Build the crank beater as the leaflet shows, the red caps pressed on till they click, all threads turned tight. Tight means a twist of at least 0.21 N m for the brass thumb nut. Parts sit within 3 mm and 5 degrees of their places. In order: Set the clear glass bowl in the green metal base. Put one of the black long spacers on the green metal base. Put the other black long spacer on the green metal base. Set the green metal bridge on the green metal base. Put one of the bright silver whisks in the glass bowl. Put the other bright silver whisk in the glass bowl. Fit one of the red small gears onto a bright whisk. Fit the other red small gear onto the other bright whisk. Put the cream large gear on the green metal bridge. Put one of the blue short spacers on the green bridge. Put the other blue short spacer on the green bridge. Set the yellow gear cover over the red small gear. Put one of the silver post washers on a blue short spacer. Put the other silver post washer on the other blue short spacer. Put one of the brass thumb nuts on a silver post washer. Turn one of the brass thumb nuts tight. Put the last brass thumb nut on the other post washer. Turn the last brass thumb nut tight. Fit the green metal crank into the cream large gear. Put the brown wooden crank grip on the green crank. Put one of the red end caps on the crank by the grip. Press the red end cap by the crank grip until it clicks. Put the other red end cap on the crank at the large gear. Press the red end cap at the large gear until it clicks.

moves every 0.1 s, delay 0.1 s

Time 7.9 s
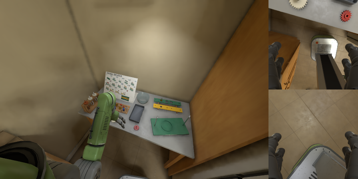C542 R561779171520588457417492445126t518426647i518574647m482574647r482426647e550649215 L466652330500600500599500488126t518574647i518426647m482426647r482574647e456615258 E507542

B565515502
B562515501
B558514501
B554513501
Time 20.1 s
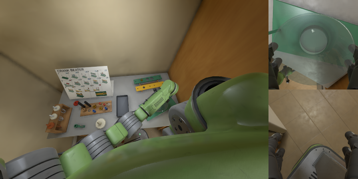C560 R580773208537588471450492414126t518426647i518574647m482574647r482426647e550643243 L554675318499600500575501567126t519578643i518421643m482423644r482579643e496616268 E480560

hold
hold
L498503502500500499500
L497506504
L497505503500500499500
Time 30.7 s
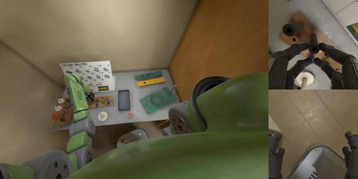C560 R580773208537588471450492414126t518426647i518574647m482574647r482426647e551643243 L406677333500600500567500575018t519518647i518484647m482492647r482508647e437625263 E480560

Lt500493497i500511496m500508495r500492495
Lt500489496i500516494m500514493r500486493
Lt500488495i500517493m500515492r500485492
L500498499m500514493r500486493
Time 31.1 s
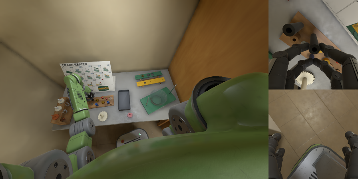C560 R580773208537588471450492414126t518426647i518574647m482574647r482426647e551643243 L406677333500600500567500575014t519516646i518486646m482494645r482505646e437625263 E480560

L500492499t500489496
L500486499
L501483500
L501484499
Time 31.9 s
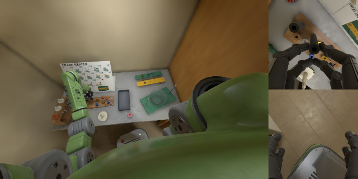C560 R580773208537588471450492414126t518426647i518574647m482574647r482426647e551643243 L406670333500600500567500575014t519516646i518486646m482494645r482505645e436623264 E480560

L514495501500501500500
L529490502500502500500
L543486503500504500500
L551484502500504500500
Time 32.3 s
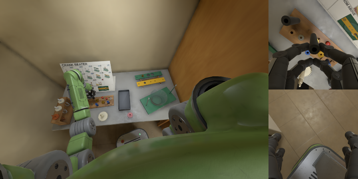C560 R581773208537588471450492414126t518426647i518574647m482574647r482426647e552643243 L414668334500600500568500573014t519516646i518486646m482494645r482505645e439623263 E480560

L555483501500504499500
L555483500500504499500
L554483499500504499500
L553483497500504500500e517487495
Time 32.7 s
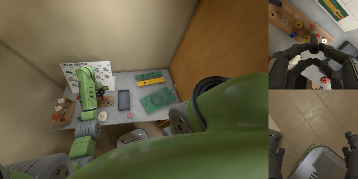C560 R580773208537588471450492414126t518426647i518574647m482574647r482426647e551643243 L435661334500600501572500569014t519516646i518486646m482494645r482505645e445621261 E480560

L553483495500505500500e516482494
L554483494500505499500e516481494
L553483493500504499500e515482495
L552483492500504499500e515482496
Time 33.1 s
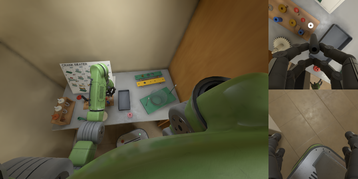C560 R580773208537588471450492414126t518426647i518574647m482574647r482426647e551643243 L458654333500600501577499564014t519516646i518486646m482494645r482505645e453615259 E480560

L552483490500504499500e515484497
L552483489500504499500e515487498
L552484488500504499500
L552483487500504499500
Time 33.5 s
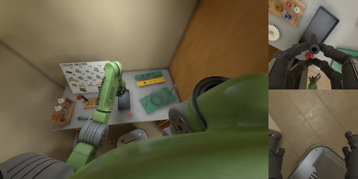C560 R580773208537588471450492414126t518426647i518574647m482574647r482426647e551643243 L479647329500600501580499560014t519516646i518486646m482494645r482505645e459609257 E480560

L551483485500504499500
L551483484500504499500
L551483483500505499500
L550483481500505499500
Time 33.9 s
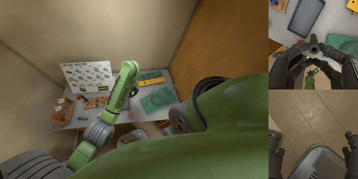C560 R580773208537588471450492414126t518426647i518574647m482574647r482426647e551643243 L500641323500600502583499555014t519516646i518486646m482494645r482505645e466605258 E480560

L550482479500504499500
L548483479500504500500
L548483477500504500500
L546483477500504499500
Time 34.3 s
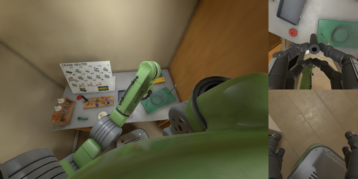C560 R580773208537588471450492414126t518426647i518574647m482574647r482426647e551643243 L521634315500600502587499550014t519516646i518486646m482494645r482505645e474600258 E480560

L540485478500504499500
L532488482500503499500
L518493489
hold
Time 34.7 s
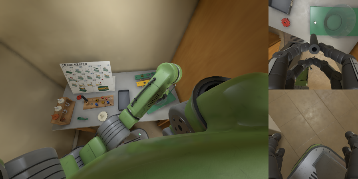C560 R580773208537588471450492414126t518426647i518574647m482574647r482426647e551643243 L536628306500600502589499545014t519516646i518486646m482494645r482505645e482595257 E480560

L499499499
L498499500
L498500501
L495502507
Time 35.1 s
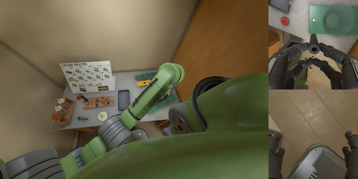C560 R580773208537588471450492414126t518426647i518574647m482574647r482426647e551643243 L537628306501600502589498546014t519516646i518486646m482494645r482505645e483594257 E480560

L492503514
L490504518e497499508
L489504519e497497508
L489504519e497497508
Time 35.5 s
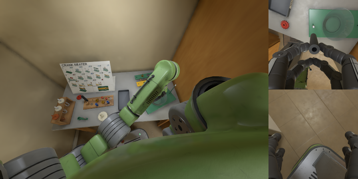C560 R580773208537588471450492414126t518426647i518574647m482574647r482426647e551643243 L534630312501600502589498546014t519516646i518486646m482494645r482505645e483595260 E480560

L490504517e497499508
L493503511
hold
L499502499
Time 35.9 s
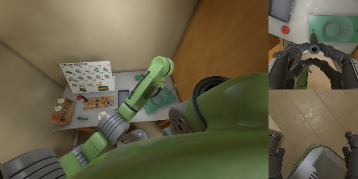C560 R580773208537588471450492414126t518426647i518574647m482574647r482426647e551643243 L531631318501600501589498546014t519516646i518486646m482494645r482505645e482594262 E480560

L499505498
L499506499
L499506500
hold
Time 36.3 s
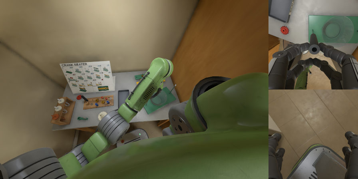C560 R580773208537588471450492414126t518426647i518574647m482574647r482426647e551643243 L531633318501600502589498546013t519516646i518486646m482494645r482505645e482595262 E480560

hold
hold
L500496497
L501490494
L504489489
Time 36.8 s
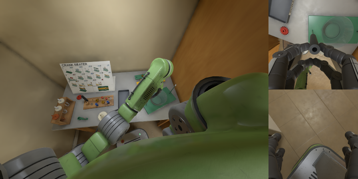C560 R580773208537588471450492414126t518426647i518574647m482574647r482426647e551643243 L531632318501600502589498546013t519516646i518487646m482494645r482505645e482595262 E480560

L506492485
L507495482
L507496482
L508497482
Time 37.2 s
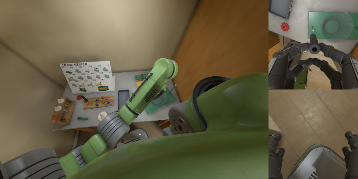C560 R580773208537588471450492414126t518426647i518574647m482574647r482426647e551643243 L534629312501600502589498546013t519516646i518487646m482494645r482505645e482593260 E480560

L507496483
L504498489
hold
Li501515494
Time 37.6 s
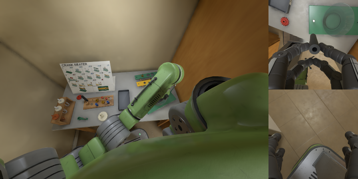C560 R580773208537588471450492414126t518426647i518574647m482574647r482426647e551643243 L537628306501600502589498546013t519516646i518487646m482494645r482505645e483593257 E480560

hold
hold
hold
L496502507
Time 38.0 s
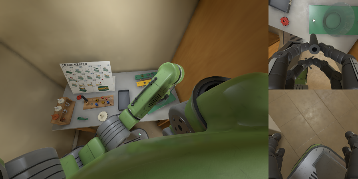C560 R580773208537588471450492414126t518426647i518574647m482574647r482426647e551643243 L537628306501600502589498546014t519516646i518486646m482494645r482505645e483593257 E480560

L492504514
L489504518
L489504519500501499500
L489504519501500499500
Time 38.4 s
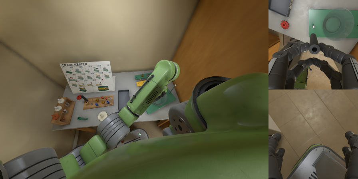C560 R580773208537588471450492414126t518426647i518574647m482574647r482426647e551643243 L534630312501600502589498545014t519516646i518486646m482494645r482505645e482593259 E480560

L490504517
L493503510
hold
L499502500
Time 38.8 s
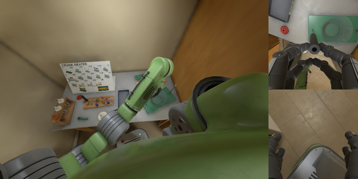C560 R580773208537588471450492414126t518426647i518574647m482574647r482426647e551643243 L531631317502600502589498545014t519516646i518486646m482494645r482505645e482594262 E480560

L500504499
L499506499
L499506499
hold
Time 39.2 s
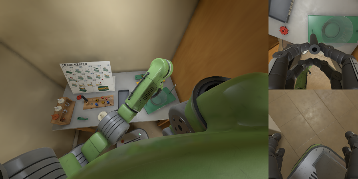C560 R580773208537588471450492414126t518426647i518574647m482574647r482426647e551643243 L531633318502600503589497545013t519516646i518486646m482494645r482505645e482596262 E480560

hold
hold
L499497497
L501490495
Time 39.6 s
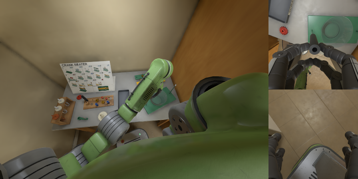C560 R580773208537588471450492414126t518426647i518574647m482574647r482426647e551643243 L532633318502600503589497545013t519516646i518487646m482494645r482505645e482596262 E480560

L504489490
L506492485
L507496482499500500500
L507496482
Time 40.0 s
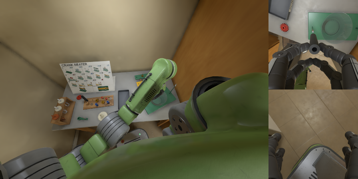C560 R580773208537588471450492414126t518426647i518574647m482574647r482426647e551643243 L534630313502600503589497545014t519516646i518486646m482494645r482505645e482594260 E480560

L507496482
L507496484t499488495i501515494
L504498490
L501499496
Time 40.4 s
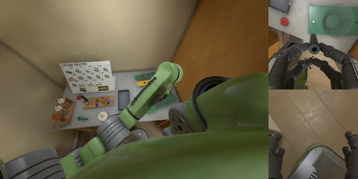C560 R580773208537588471450492414126t518426647i518574647m482574647r482426647e551643243 L537628307502600502589498546014t518516646i518486646m482494645r482505645e482593257 E480560

hold
hold
hold
hold
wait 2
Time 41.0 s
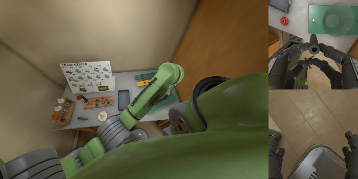C560 R580773208537588471450492414126t518426647i518574647m482574647r482426647e551643243 L537628306502600502589498546014t518516646i518486646m482494645r482505645e483593257 E480560

L498499500
hold
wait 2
L495502506500500501500
L492504513
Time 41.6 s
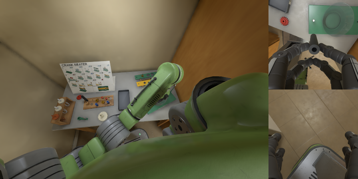C560 R580773208537588471450492414126t518426647i518574647m482574647r482426647e551643243 L537628306502600502589498546014t518516646i518486646m482494645r482505645e482593257 E480560

L490505518
L489505519
L489505519
L490504517501500501500
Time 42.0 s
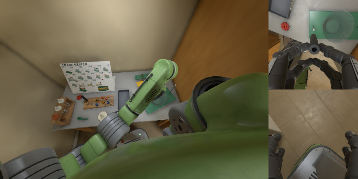C560 R580773208537588471450492414126t518426647i518574647m482574647r482426647e551643243 L533630314501600501589499546014t518516646i518486646m482494645r482505645e482593260 E480560

L493502510
L497501503
L499502499
L499505499
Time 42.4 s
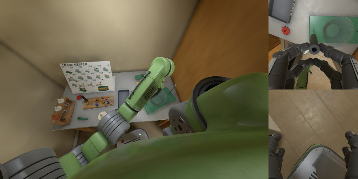C560 R580773208537588471450492414126t518426647i518574647m482574647r482426647e551643243 L531632317500600502589499546014t518516646i518486646m482494645r482505645e482594262 E480560

L499506499
L499506499
L499505499
hold
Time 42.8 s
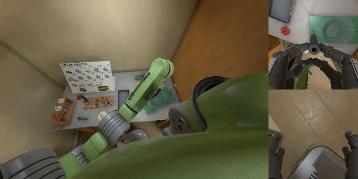C560 R580773208537588471450492414126t518426647i518574647m482574647r482426647e551643243 L531633318500600503589499546013t518515646i518486646m482494645r482505645e482595262 E480560

Lt501490496i499516494
hold
L499503499
L500497498
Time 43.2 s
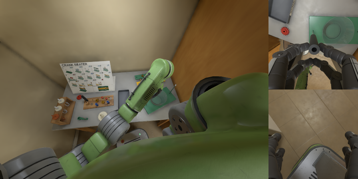C560 R580773208537588471450492414126t518426647i518574647m482574647r482426647e551643243 L531633318500600503589499545013t519516646i518486646m482494645r482505645e482595262 E480560

L501491495
L504489490499500499500
L506491485
L507495482
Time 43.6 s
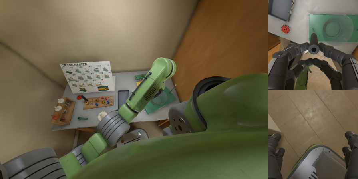C560 R580773208537588471450492414126t518426647i518574647m482574647r482426647e551643243 L533630315500600502589499545013t519516646i518486646m482494645r482505645e482593261 E480560

L507496482
L508496482
L507496484499500499500
L504498490
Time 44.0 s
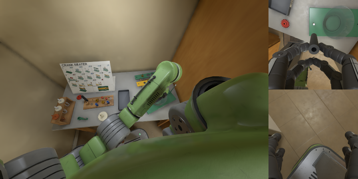C560 R580773208537588471450492414126t518426647i518574647m482574647r482426647e551643243 L536628308500600502589499545013t519516646i518486646m482494645r482505645e483593258 E480560

hold
hold
hold
L495502506
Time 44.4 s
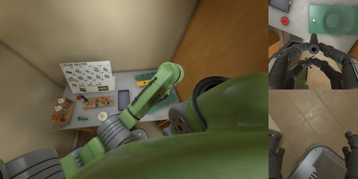C560 R580773208537588471450492414126t518426647i518574647m482574647r482426647e551643243 L537628306501600501589498545013t519516646i518486646m482494645r482505645e483593257 E480560

L492504513500500501500
L490505518
L490505519500500501500
L490505519
